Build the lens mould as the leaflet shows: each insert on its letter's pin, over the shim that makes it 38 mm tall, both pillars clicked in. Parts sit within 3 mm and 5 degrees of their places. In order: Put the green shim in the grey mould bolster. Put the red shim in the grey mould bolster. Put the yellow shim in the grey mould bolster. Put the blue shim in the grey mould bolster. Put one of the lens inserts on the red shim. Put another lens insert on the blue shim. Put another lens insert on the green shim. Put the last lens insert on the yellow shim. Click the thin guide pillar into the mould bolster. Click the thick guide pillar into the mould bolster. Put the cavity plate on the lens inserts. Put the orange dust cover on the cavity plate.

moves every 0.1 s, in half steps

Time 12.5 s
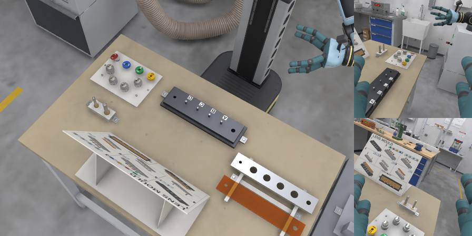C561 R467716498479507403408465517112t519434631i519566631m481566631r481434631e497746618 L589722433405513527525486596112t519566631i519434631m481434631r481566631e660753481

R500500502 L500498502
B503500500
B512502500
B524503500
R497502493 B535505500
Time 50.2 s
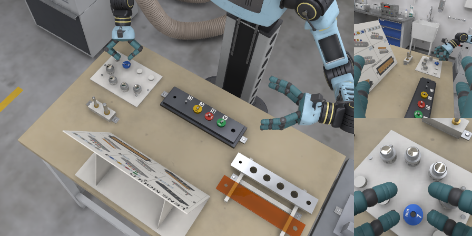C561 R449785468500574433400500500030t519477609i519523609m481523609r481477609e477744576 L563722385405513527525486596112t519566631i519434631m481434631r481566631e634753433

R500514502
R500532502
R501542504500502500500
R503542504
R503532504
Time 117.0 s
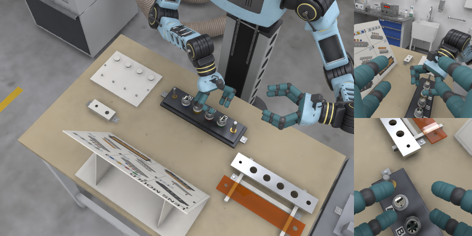C561 R530766405530574439410499455037t519474611i519526611m481527611r481474611e484759501 L563722385405513527525486596055t519536631i519465631m481465631r481535631e634754433

R386474556498508498500 Lt500504500i500495500m500495500r500505500
R385476558498508500500
R385480558498508500500
R385482558498508498500e443488576
R384482556498508498500
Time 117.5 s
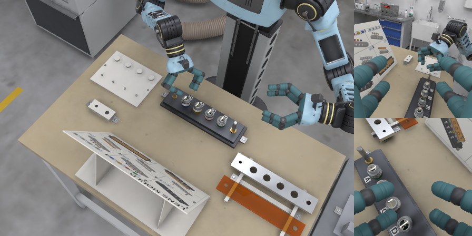C561 R505761418527572436408499461037t519474611i519526611m481526611r481474611e471759518 L563722385405513527525486596063t519540631i519461631m481461631r481539631e634753433

R384484556498508498500
R384486556498508498500
R383488558496508499500
R383488558496508499500
R383490558498508500500
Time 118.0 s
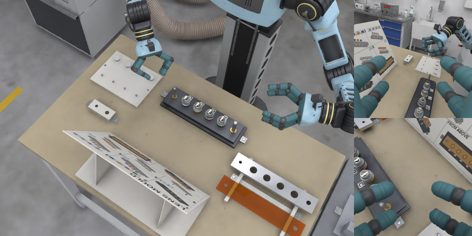C561 R481758429524570433406500466037t519474611i519526611m481526611r481474611e462754536 L563722385405513527525486596064t519540631i519460631m481460631r481540631e634753433

R383492558498510500500
R382494556498510498500
R382496556496510499500
R384498556496508499500
R386502556498508500500
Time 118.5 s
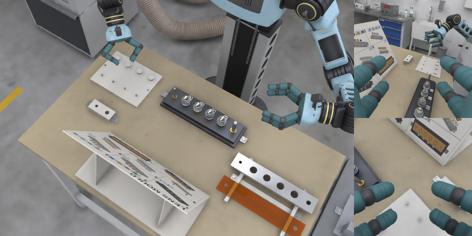C561 R452756444520567429404500473037t519474611i519526611m481526611r481474611e460748551 L563722385405513527525486596064t519540631i519460631m481460631r481540631e634753433

R394506552498506500500
R416512542
R443514531500504500500 L502500500
R469512518 L507504493497500496500
R487506508 L512510486497502493500
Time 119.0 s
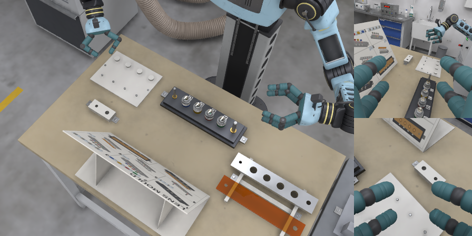C561 R435759452518567428403500476037t519474611i519526611m481526611r481474611e460745556 L563722384405514527525486596064t519540631i519460631m481460631r481540631e635753433

L514522477491506483500
L515534473485508474500
L517542468482510467500
L517546470481510465500
L517548470481510463500
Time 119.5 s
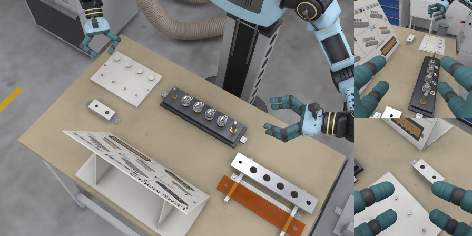C561 R435759452518567428403500476037t519474611i519526611m481526611r481474611e460745556 L566730378410532530529491595064t519540631i519460631m481460631r481540631e638746426

L517548472479510463500
L517548472479510463500
L515550473479510463500
L515552473479508463500
L513550473479508463500
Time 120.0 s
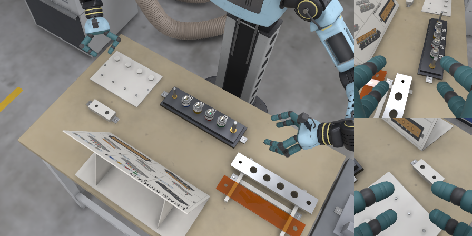C561 R435759452518567428403500476037t519474611i519526611m481526611r481474611e460745556 L570743371428562530536497593064t519540631i519460631m481460631r481540631e640737419

L513550473481508463500
L513550473481510463500
L514552475479510463500
L514552475479510463500
L512554475479510463500
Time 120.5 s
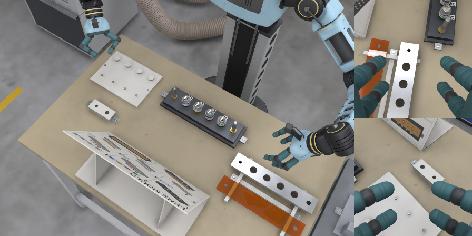C561 R435759452518567428403500476037t519474611i519526611m481526611r481474611e460745556 L574756364451584523543500590064t519540631i519460631m481460631r481540631e640731414

L512554475479510463500
L512554477479510465500
L512554477479510465500
L510554480479510463500
L509554480479510463500
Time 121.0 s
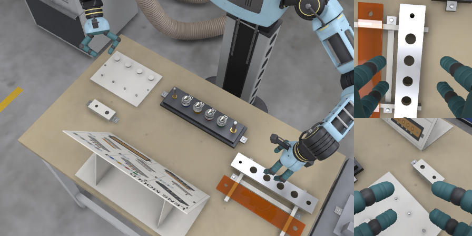C561 R435759452518567428403500476037t519474611i519526611m481526611r481474611e460745556 L577769358478597512551501586064t519540631i519460631m481460631r481540631e636729410

L509554482479510465500
L507552482482508469500e482500489
L508548486486506478500
L506542491492504487500
L505528495
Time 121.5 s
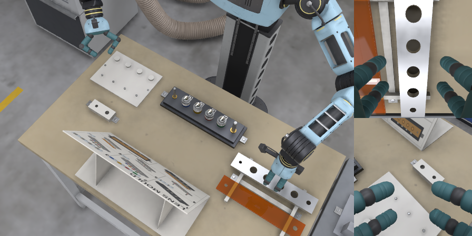C561 R435759452518567428403500476037t519474611i519526611m481526611r481474611e460745556 L579781353500600501556500583064t519540631i519460631m481460631r481540631e633730408

hold
L500502502
hold
hold
hold
hold
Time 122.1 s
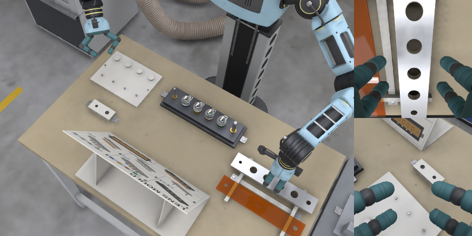C561 R435759452518567428403500476037t519474611i519526611m481526611r481474611e460745556 L579783353500600500556500583064t519540631i519460631m481460631r481540631e632731408

hold
R502498502 L503498504
hold
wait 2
L500518502
L501538504500498500500
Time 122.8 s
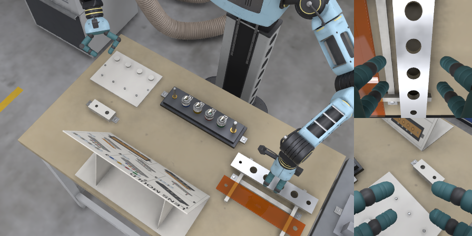C561 R435759452518567428403500476037t519474611i519526611m481526611r481474611e460745556 L579784353500600500556500583064t519540631i519460631m481460631r481540631e633731408

L501552504
L503552504
L502542502
L500530502498498502500t500495500i500505500m500505500r500495500
L500516502
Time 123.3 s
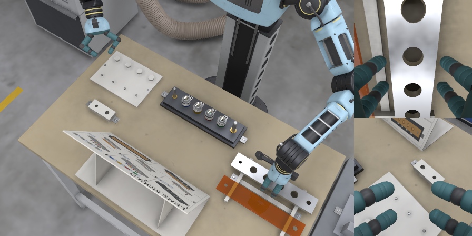C561 R435759452518567428403500476037t519474611i519526611m481526611r481474611e460745556 L579794354500600500555500583062t519539631i519461631m481461631r481539631e631734409

Lt500495500i500505500m500505500r500495500
L502502502t500495500i500505500m500505500r500495500
Lt500499500i500505500m500505500r500495500
Li500501500m500501500r500499500
Lt500489498i500516497m500516497r500484497
Lt500478495i500532491m500532491r500468491
L502496502t500470491i500543483m500543483r500457483
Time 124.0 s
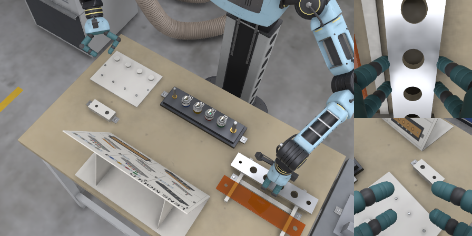C561 R435759452518567428403500476037t519474611i519526611m481526611r481474611e460745556 L579795354499600500555500584050t519533630i519467631m481467631r481533631e632734410

L500488502
L499476504
L488456514t500473491
L477442531i500542482
L455434553e497498496
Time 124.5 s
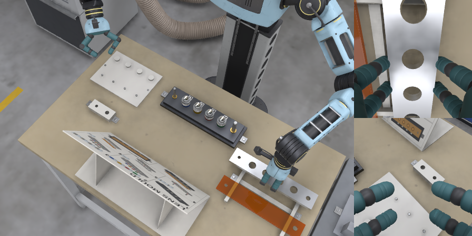C561 R435759452518567428403500476037t519474611i519526611m481526611r481474611e460745556 L577788357499600500555501584049t519532630i519467631m481467631r481532631e633732409

L436434573
L423440588
L418448593
L414454595e464506482
L414460597502502500500e459498475
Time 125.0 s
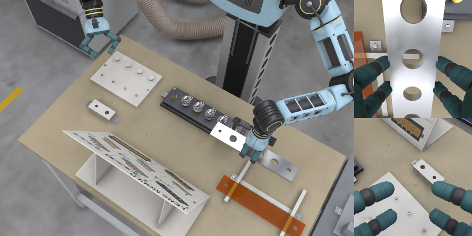C561 R435759452518567428403500476037t519474611i519526611m481526611r481474611e460745556 L559776376500600499555501584049t519532630i519467631m481467631r481532631e629734408

L415462599e452492472
L413466600e444488470
L413470600e435484467
L413474600e427480467
L413478602e419476468
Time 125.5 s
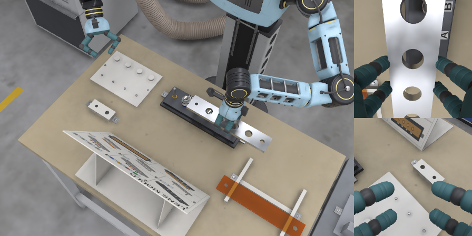C561 R435759452518567428403500476037t519474611i519526611m481526611r481474611e460745556 L540770398500600499555500583049t519532630i519467631m481467631r481532631e616731402

L413484600e410478474
L416496597e409482480
L425508587e413494492
L447522563
L472530536
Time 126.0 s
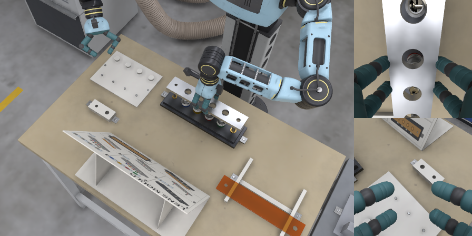C561 R435759452518567428403500476037t519474611i519526611m481526611r481474611e460745556 L523772417501600499555500583049t519532630i519467631m481467631r481532631e598729398

L491524516
hold
hold
hold
hold
L502498500
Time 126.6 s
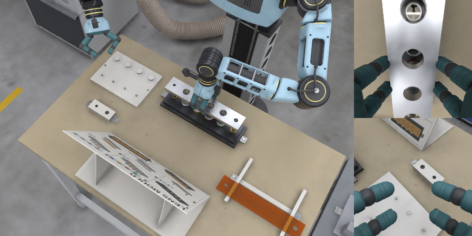C561 R435759452518567428403500476037t519474611i519526611m481526611r481474611e460745556 L523775418500600500555500583049t519532630i519467631m481467631r481532631e596730399

L502502500
L502506502
L502508502
L502510502
L504510501
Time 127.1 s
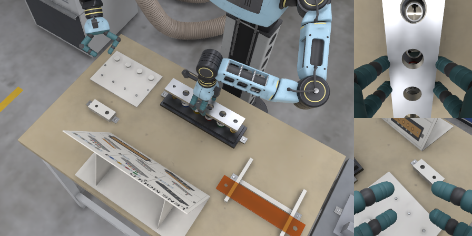C561 R435759452518567428403500476037t519474611i519526611m481526611r481474611e460745556 L523777418500600500555500583049t519532630i519467631m481467631r481532631e597731399

L504510501
L502514500
L500514500500500500500
L500508500
L502508500
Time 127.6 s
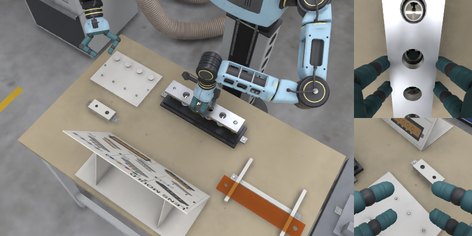C561 R435759452518567428403500476037t519474611i519526611m481526611r481474611e460745556 L523780418500600500555500583049t519532630i519467631m481467631r481532631e597732400

L502510500
L502510500
L502510500
L502510500
L502510500
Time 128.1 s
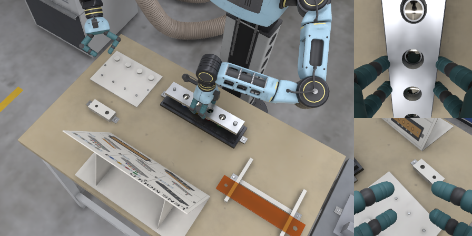C561 R435759452518567428403500476037t519474611i519526611m481526611r481474611e460745556 L523783418500600500555500583049t519532630i519467631m481467631r481532631e597732400

L500510500
L500510500
L502510500t500486497i500523494m500523494r500478494
Lt500499500i500499500m500499500r500499500
Lt500502500i500498500m500498500r500502500
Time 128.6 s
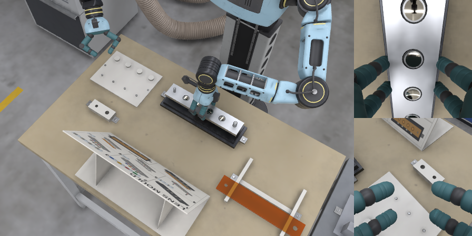C561 R435759452518567428403500476037t519474611i519526611m481526611r481474611e460745556 L523785418500600500555500583051t519533630i519466631m481466631r481533631e597733401

Lt500504500i500496500m500496500r500504500
Lt500505500i500495500m500495500r500506500
Lt500505501
Lt500503501
Lm500499500r500501500
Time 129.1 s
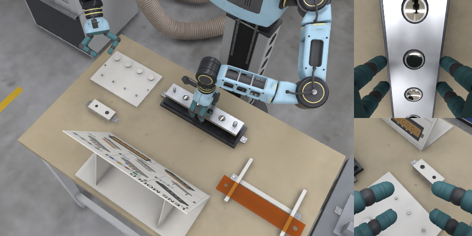C561 R435759452518567428403500476037t519474611i519526611m481526611r481474611e460745556 L523786418500600500555500583063t519540631i519461631m481461631r481540631e597733401

L502498502
hold
hold
L502480502
L502460502
L502448502
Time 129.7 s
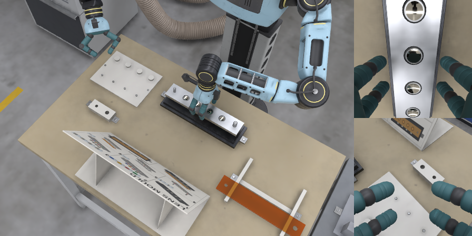C561 R435759452518567428403500476037t519474611i519526611m481526611r481474611e460745556 L523781418500600500555500583063t519540631i519460631m481461631r481540631e597732400

L502450502
L502466500
hold
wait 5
L504500499
hold
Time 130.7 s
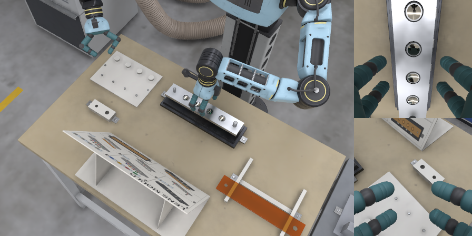C561 R435759452518567428403500476037t519474611i519526611m481526611r481474611e460745556 L523776418500600500555500583063t519540631i519460631m481461631r481540631e596730399

hold
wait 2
Lt500503501i500496501m500496501r500504501
Lt500512502i500487502m500487502r500512502
Lt500520501i500479501m500479501r500521501
Lt500521499i500478499m500478499r500522499
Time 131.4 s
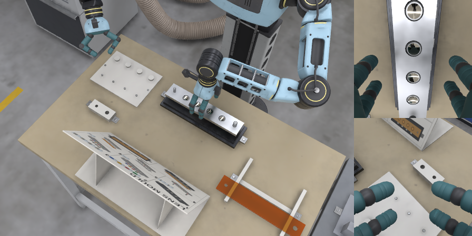C561 R435759452518567428403500476037t519474611i519526611m481526611r481474611e460745556 L523776418500600500555500583086t519552633i519449633m481450633r481550633e597730399

Lt500514498m500484498
hold
hold
Lt500501500
L504498499500498500500t500495500i500506500m500506500r500495500
L508492490500496500500t500488500i500512500m500512500r500489500
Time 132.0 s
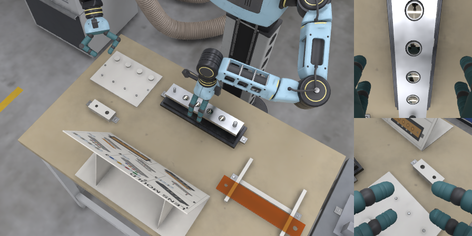C561 R435759452518567428403500476037t519474611i519526611m481526611r481474611e460745556 L523776417500600500555500584109t519563631i519438631m481437631r481563632e597730399

L514484479500490500500m500512500r500489500
L519484470500480500500t500489500i500511500m500511500r500490500
L520488466500468500500t500489500i500511500m500511500r500490500
L522494463500460500500t500489496i500511497m500511497r500490499
L522496463500456500500t500489490i500511492m500511492r500490495
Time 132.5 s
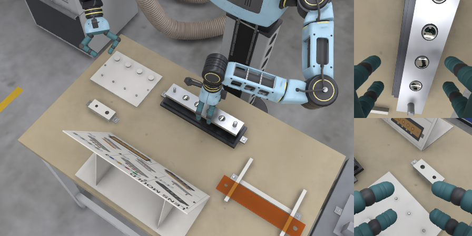C561 R435759452518567428403500476037t519474611i519526611m481526611r481474611e460745556 L526773411500600500539500592076t519545631i519453631m481453631r481548632e601728398

L524498463500456500500t500489487i500513485m500514485r500489488
L524498463498456500500t500495491i500505491m500505491r500491489
L523500461498456500500t500495493i500505492m500505492
L524500463500456500500i500503496m500503496r500494494
L523500461500456500500t500497499i500505499m500505499r500496499
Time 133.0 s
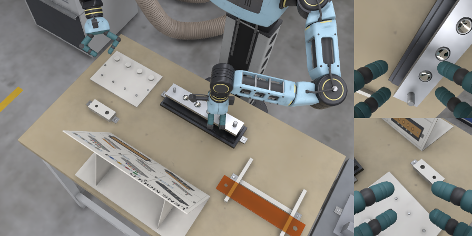C561 R435759452518567428403500476037t519474611i519526611m481526611r481474611e460745556 L531773401500600500501500600051t519533616i519466618m481466618r481534619e607727398

L523500461500456500500t500499499i500502498m500502498r500497496
L523500461500456500500
L524500463500456500500r500500498
L524502463498456500500
L524502463498456500500
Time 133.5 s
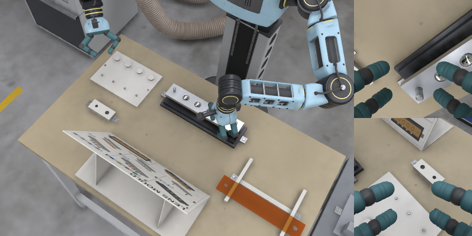C561 R435759452518567428403500476037t519474611i519526611m481526611r481474611e460745556 L536774392500600500467500594049t519532616i519467616m481467616r481533616e612727398

L521502461498456500500
L521502461500456500500
L522502463500456500500e511508506
L524502463500456500500e513506506
L524504463500456500500
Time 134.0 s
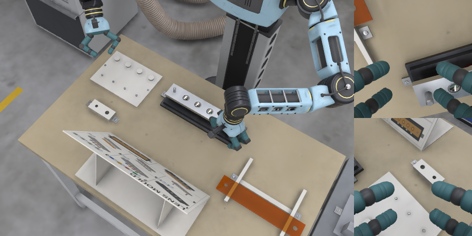C561 R435759452518567428403500476037t519474611i519526611m481526611r481474611e460745556 L540774384500600500439500579049t519532616i519467616m481467616r481533616e615727399

L523504461498456500500
L522504463498456500500
L522502463500456500500
L524502463500456500500
L524504463500456500500
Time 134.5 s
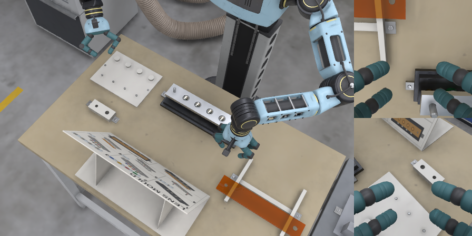C561 R435759452518567428403500476037t519474611i519526611m481526611r481474611e460745556 L545775374500600500413500550049t519532616i519467616m481467616r481533616e617726400

L524504463498456500500
L522504463498456500500
L521504461500456500500
L521504461500454500500
L522504463500456500500
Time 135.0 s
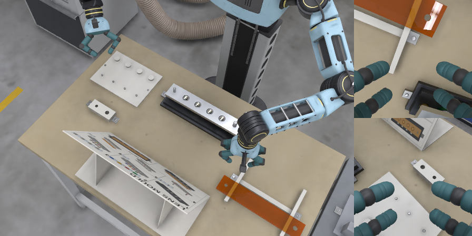C561 R435759452518567428403500476037t519474611i519526611m481526611r481474611e460745556 L550776365500600501401499516049t519532616i519467616m481467616r481533616e618726400

L522504463498456498500
L522504463498456498500
L522504463498456500500
L522506463500456500500
L522506463500456500500
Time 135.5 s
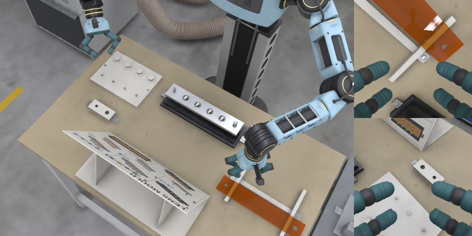C561 R435759452518567428403500476037t519474611i519526611m481526611r481474611e460745556 L554778357500600500401500485049t519532616i519467616m481467616r481533616e618726400

L522506463500456500500
L524506463498456500500
L524506463498456500500
L522506463498456500500
L522508463500456498500
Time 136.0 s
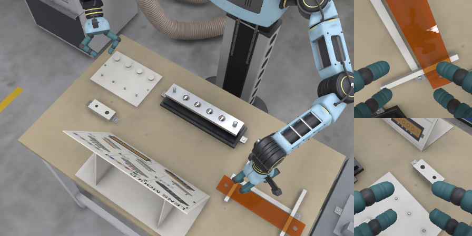C561 R435759452518567428403500476037t519474611i519526611m481526611r481474611e460745556 L559779348499600500413500452049t519532616i519467616m481467616r481533616e616726399

L522508463500456498500
L522510465498456500500
L520508466498456500500
L520510466498458500500
L520512466500460500500
